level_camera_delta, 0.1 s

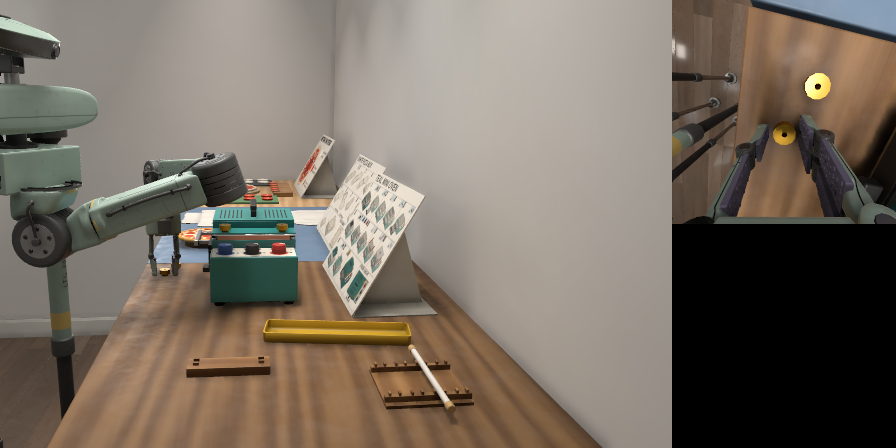R -432 451 1611, 0 100 0, 94 0 34, 38. Base. Camera 473, 0 20 98, 100 -2 0

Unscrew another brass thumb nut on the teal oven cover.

R501471500500506500500 B500500500
